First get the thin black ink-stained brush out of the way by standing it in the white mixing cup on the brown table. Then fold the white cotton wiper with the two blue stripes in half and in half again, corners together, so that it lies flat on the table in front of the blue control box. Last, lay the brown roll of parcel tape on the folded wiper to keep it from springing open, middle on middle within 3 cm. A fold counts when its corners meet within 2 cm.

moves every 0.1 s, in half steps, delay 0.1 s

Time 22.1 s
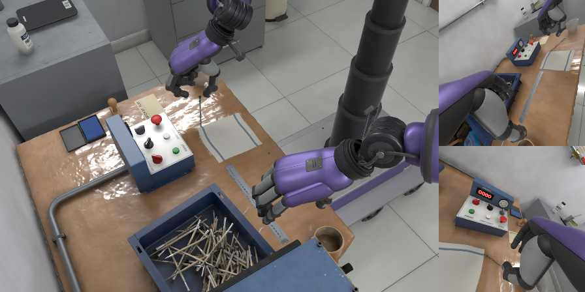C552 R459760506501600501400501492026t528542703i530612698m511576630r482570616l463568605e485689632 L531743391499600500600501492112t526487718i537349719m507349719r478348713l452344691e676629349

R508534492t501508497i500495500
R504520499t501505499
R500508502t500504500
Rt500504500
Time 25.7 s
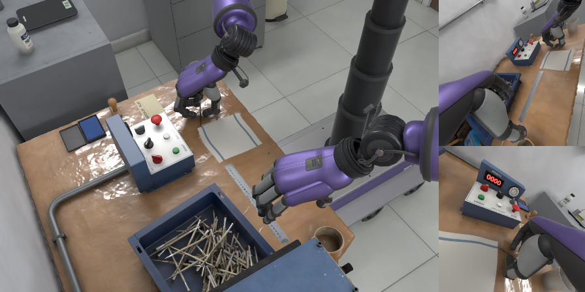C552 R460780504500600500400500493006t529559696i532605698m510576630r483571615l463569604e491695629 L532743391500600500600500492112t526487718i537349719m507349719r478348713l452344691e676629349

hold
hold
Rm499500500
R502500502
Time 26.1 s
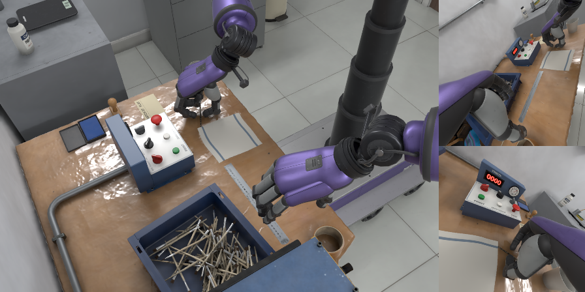C552 R460781504500600500400500493006t529559696i532605698m510576630r483571615l463569604e492695629 L532743392500600500600500492112t526487718i537349719m507349719r478348713l452344691e676629349

R502502502
hold
R500502500i501500500
Rm499500500
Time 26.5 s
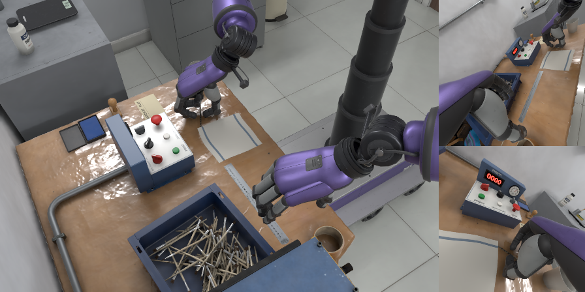C552 R461781504500600500400500493006t529559696i532605698m509576630r483571615l463569604e492695629 L532743392500600500600500492112t526487718i537349719m507349719r478348713l452344691e676629349

R502502502
Ri500501501
hold
Ri499501501
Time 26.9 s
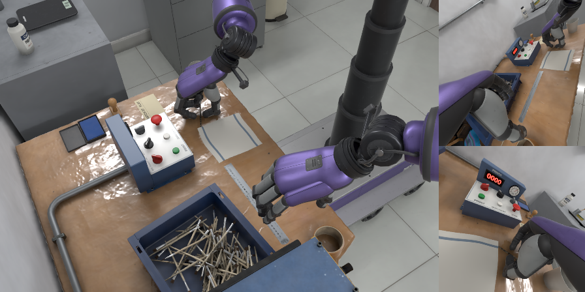C552 R460782504500600500400500494006t529559696i533605697m508576630r483571615l463569604e492695629 L532743392500600500600500492112t526487718i537349719m507349719r478348713l452344691e676629349

Rm499500500
Rt500505500i499496501m500500501
Ri500496501
Rt500505500i501496500
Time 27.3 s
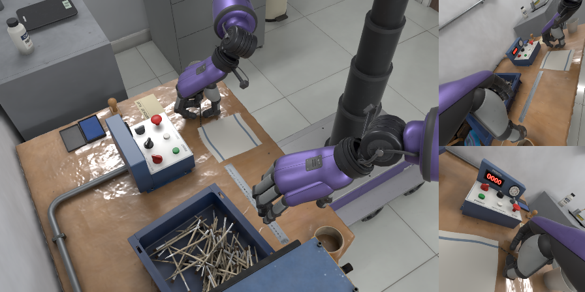C552 R460781504500600500400500493005t529560696i533604698m508576630r483571615l463569604e492695629 L532743392500600500600500492112t526487718i537349719m507349719r478348713l452344691e676629349

Rt500503500i502495500m499500500
Ri501495500
Rt500503500i501496500
Rt500503500i500496500
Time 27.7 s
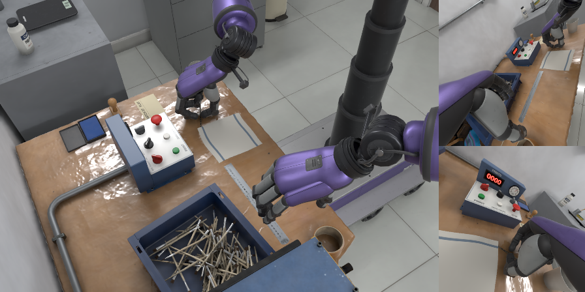C552 R460781504500600500400500494000t530565696i534599698m508576630r483571615l463569604e492695630 L532743392500600500600500492112t526487718i537349719m507349719r478348713l452344691e676629349

Rt500504500i500496501
Rt500504500i500496501
Rt500505500i500497501
Rt500501499i500499499m501501500
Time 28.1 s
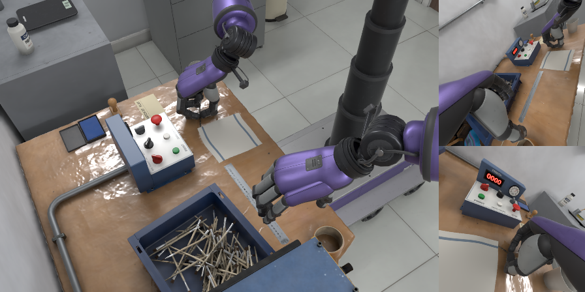C552 R460781504500600500400500494000t530569696i535594698m508576630r483571615l463569604e492695630 L532743392500600500600500492112t526487718i537349719m507349719r478348713l452344691e676629349

Rt500504498i500496498m501501496r500500496l500500497
Rm501499494r500500495l501500495
Ri499496499m501500494r500500495
Rm501500494r500500495l501501496
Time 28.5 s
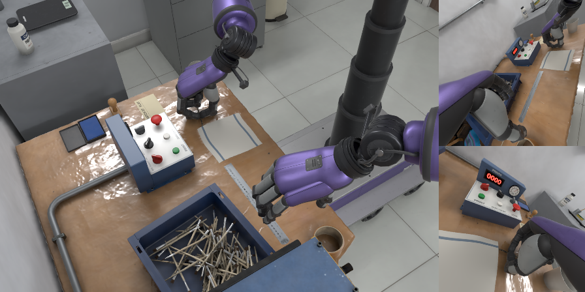C552 R460782504500600500400500494000t529570695i535592697m509576626r483570612l463569601e492695630 L532743392500600500600500492112t526487718i537349719m507349719r478348713l452344691e676629349

Rm501500495r500501495l501501496
Rm501500495r500501495l501501496
R501500506m501500495r499501495l500501496
R500498510i499497499m501501495r499501496l500501496
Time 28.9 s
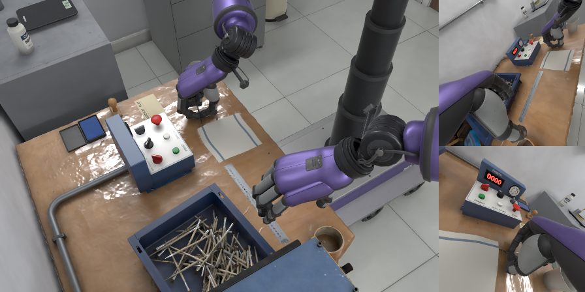C552 R460781504500600500400500493000t529570696i533592698m510576619r483571606l463570596e492695629 L532743392500600500600500492112t526487718i537349719m507349719r478348713l452344691e676629349

R500494516
R500486520m500502497r500502498l500501498
R500472520
R502458516r499503498
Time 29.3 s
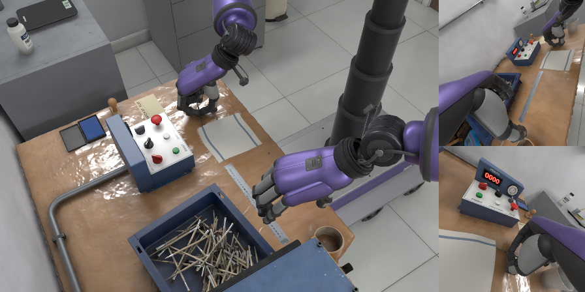C552 R460780507500600500400500493000t529570696i532592698m511577614r483572602l462571592e492695633 L532743392500600500600500492112t526487718i537349719m507349719r478348713l452344691e676629349

R500440508e478482495
R500426502e473478488
R500420502500498498500e475478489
R501426504497498495500e478478501
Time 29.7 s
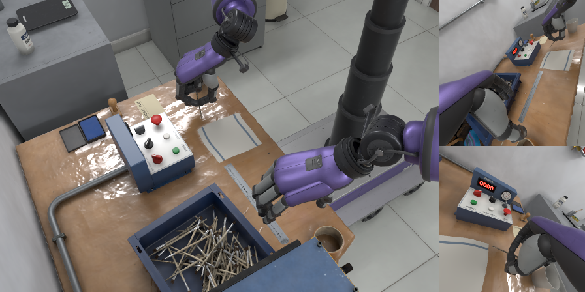C552 R460768509499600498400499493000t529570696i532592698m511578613r482574600l462572591e488692636 L532743392500600500600500492112t526487718i537349719m507349719r478348713l452344691e676629349

R498434511488498492500e483480524
R500446516482496492500e489480552
R499462525473494490500e500478582
R498470529467494489500e509474603
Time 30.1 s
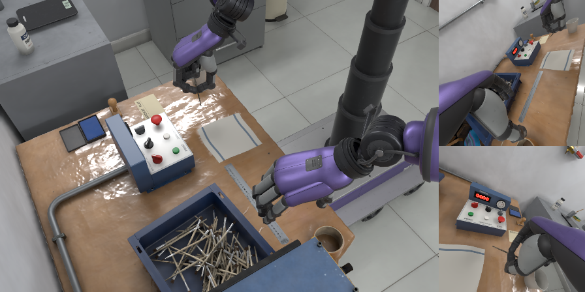C552 R460754510503599490400502491000t529570696i532592698m511578613r482574600l462572591e486688644 L532743391500600500600500492112t526487718i537349719m507349719r478348713l452344691e676629349

R497474533462494488500e513470612
R497474533462494488500e517466613
R497474533462496488500e522462608
R499474531460496488500e525458601
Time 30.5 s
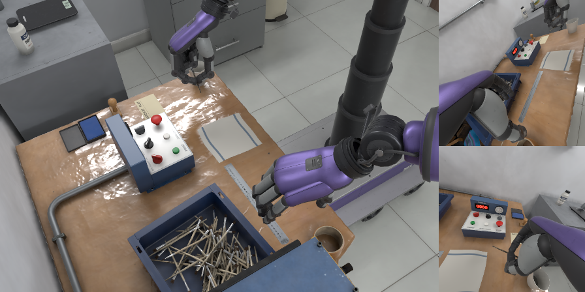C552 R460749515512594467401508485000t529570696i532592698m511578613r482574600l462572591e489681668 L532743392500600500600500492112t526487718i537349719m507349719r478348713l452344691e676629349

R499478533460496488500t500504499i501496498
R497478533460496488500
R497478533460494488500
R499478531462496488500
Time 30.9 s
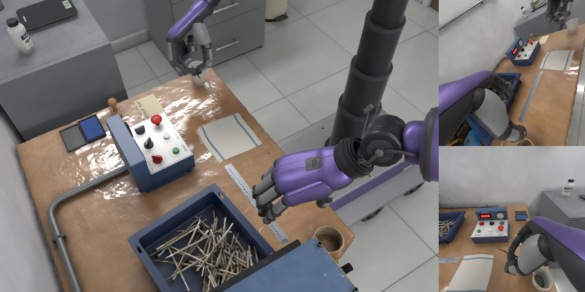C552 R460743519522580444403511478000t529570696i532592698m511578613r482574600l462572591e495671691 L532743392500600500600500492112t526487718i537349719m507349719r478348713l452344691e676629349

R497478531462496488500
R499480531462496488500
R497482531462496488500
R498482529462498488500
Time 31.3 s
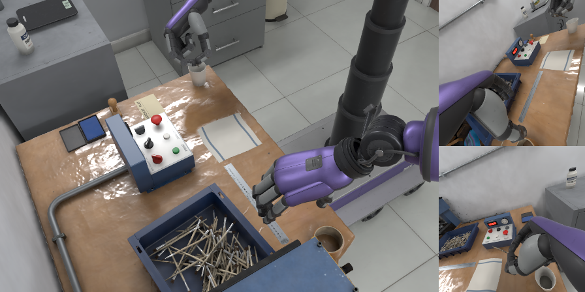C552 R461737524532560427406513469000t528571696i532592698m511578613r482574600l462572591e501662705 L532743392500600500600500492112t526487718i537349719m507349719r478348713l452344691e676629349

R499484531464498488500
R501488533469498489500
R501494541473498490500
R502498547480498492500
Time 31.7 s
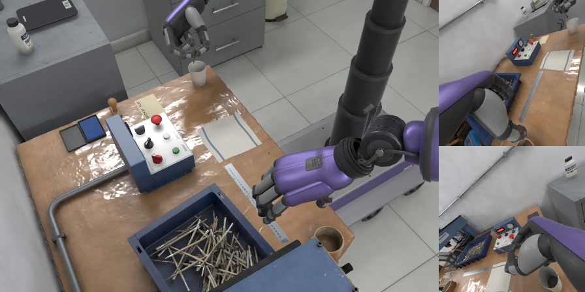C552 R460732529539536415408512463000t528571696i532592698m511578613r482574600l462572591e504658710 L532743392500600500600500492112t526487718i537349719m507349719r478348713l452344691e676629349

R505506548
R506508544495500497500
R506508534
R503506522
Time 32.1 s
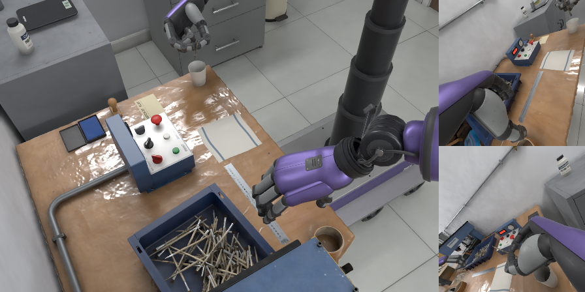C552 R460732538541526413409511461000t528571696i532592698m511578613r482574600l462572591e505653713 L532743392500600500600500492112t526487718i537349719m507349719r478348713l452344691e676629349

R504502509
hold
hold
hold
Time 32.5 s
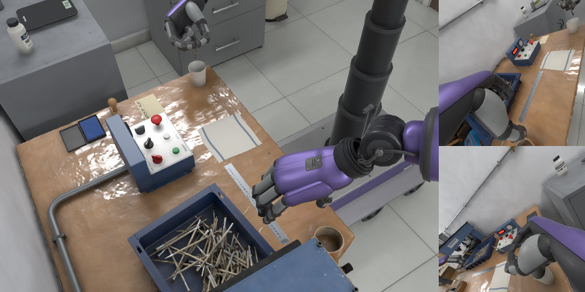C552 R460733541541526412409511461000t528571696i532592698m511578613r482574600l462572591e505651714 L532743391500600500600500492112t526487718i537349719m507349719r478348713l452344691e676629349

hold
hold
R507498503
hold
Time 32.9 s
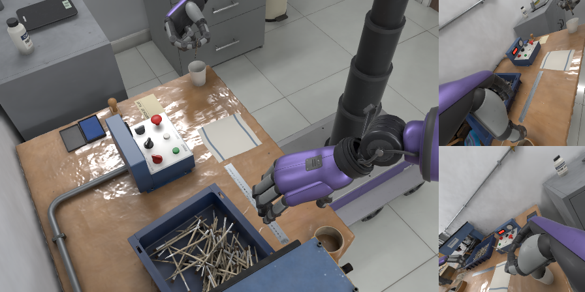C552 R460733541541526413409512461000t528571696i532592698m511578613r482574600l462572591e505651714 L532743392500600500600500492112t526487718i537349719m507349719r478348713l452344691e676629349

R505500503
hold
hold
hold
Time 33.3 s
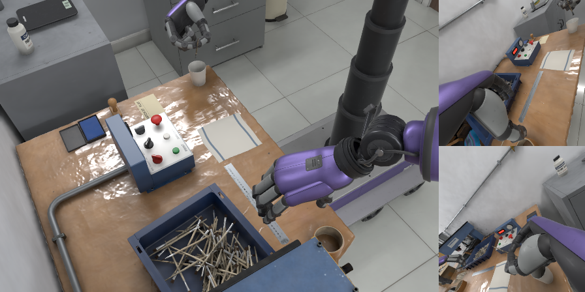C552 R461733541541526413409512461000t528571696i532592698m511578613r482574600l462572591e505651714 L532743392500600500600500492112t526487718i537349719m507349719r478348713l452344691e676629349

R505502497
R505508493498500498500
R505516487493500497500
R504524483491500498500
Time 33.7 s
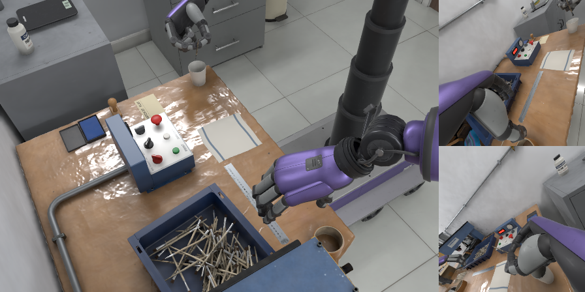C552 R461734540541525412409512460000t528571696i532592698m511578613r482574600l462572591e505653713 L532743392500600500600500492112t526487718i537349719m507349719r478348713l452344691e676629349

R503534487494500499500
R503542495496502499500
R501550506498502498500
R501552512
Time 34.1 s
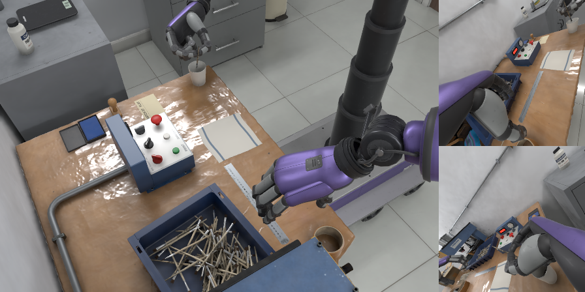C552 R461741537542520411409511459000t528571696i532592698m511578613r482574600l462572591e504660708 L532743391500600500600500492112t526487718i537349719m507349719r478348713l452344691e676629349

R497548515
R497542513
R498532511
R502524508
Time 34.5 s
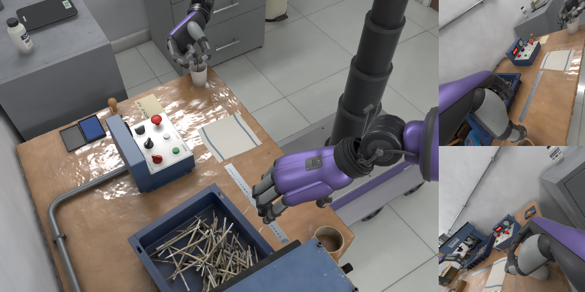C552 R460752540542518411409510459000t528571696i532592698m511578613r482574600l462572591e505666705 L532743392500600500600500492112t526487718i537349719m507349719r478348713l452344691e676629349

R501514506
R503508503t500503499i500497499
Rt500501500i500499500
Rt500499500i500501500l500500501
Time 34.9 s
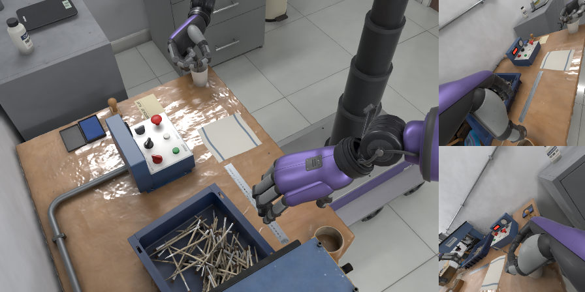C552 R460756541542519411409511460000t528571696i532592698m511578613r482574600l462572591e505667704 L532743392500600500600500492112t526487718i537349719m507349719r478348713l452344691e676629349

Rt500498500i500502500l500500501
Rt500493500i499508500m500500504r500499503l500499503
Rt501490500i499511500r501496506l500500505
Ri498509500m500496508r500498505l502497508
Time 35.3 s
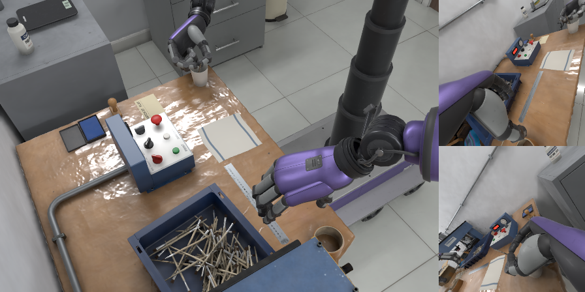C552 R460756541542519411409511460000t528568696i532595698m511578613r482574601l461572592e505667704 L532743392500600500600500492112t526487718i537349719m507349719r478348713l452344691e676629349

Rm500499506r500499503l501499505
Rt500499499r500500503l501500503
Rm500500504r500500503l501500503
Rm500500504r500500504l501500503
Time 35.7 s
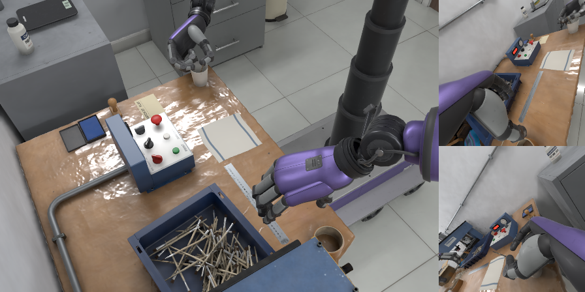C552 R460756541542519411409511460005t529559696i530605699m511576621r482571607l462570599e505667704 L532743392500600500600500492112t526487718i537349719m507349719r478348713l452344691e676629349

Rm500500504r500500504
Rm500500504r500500504l501499502
Rm500500504r500500504
Rm500500504r500499503
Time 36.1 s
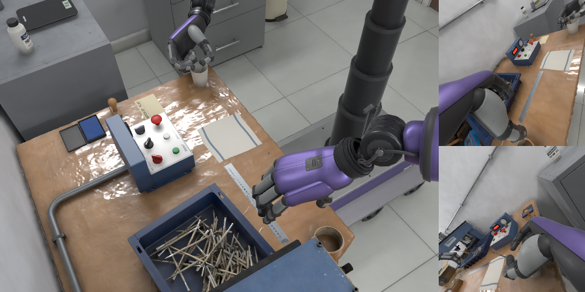C552 R460756541542519411409511460005t529559695i530605699m511576625r483571612l462570603e505667704 L532743392500600500600500492112t526487718i537349719m507349719r478348713l452344691e676629349

Rl501499501
hold
hold
R501496506
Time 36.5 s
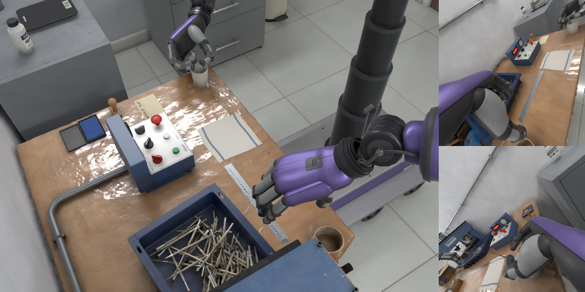C552 R460756541542519411409511460005t529559695i530605699m511575629r483570615l463568604e505667704 L532743392500600500600500492112t526487718i537349719m507349719r478348713l452344691e676629349

R498492511
R494486518
R493480524
R490468529i500500499m499501501
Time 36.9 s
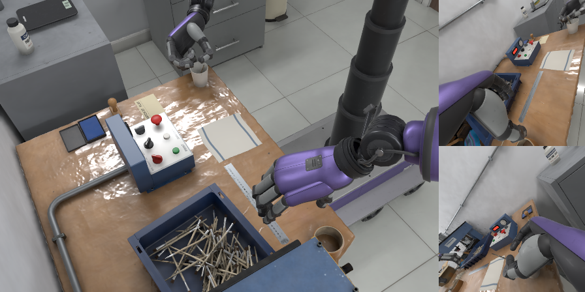C552 R458754544541519411409511460005t529559695i530605699m511575629r483570615l463568604e505665705 L532743392500600500600500492112t526487718i537349719m507349719r478348713l452344691e676629349

R491458531i501500499
R490444529
R493436524
R494436518i500499500
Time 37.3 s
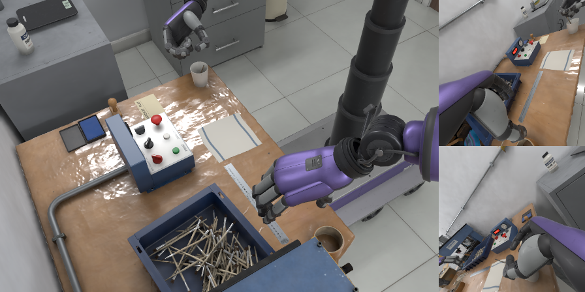C552 R456744550541520411409511461005t529560695i531605698m511576630r483570615l463568604e504657711 L532743392500600500600500492112t526487718i537349719m507349719r478348713l452344691e676629349

R497442513
R498456511m499500500
R500470508
R503486503
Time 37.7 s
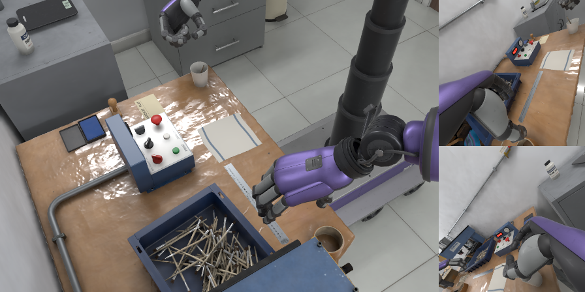C552 R454733552541521411409511460005t529560695i531605698m510576630r483570615l463568604e503646716 L532743392500600500600500492112t526487718i537349719m507349719r478348713l452344691e676629349

hold
hold
R502498502
Ri501500500
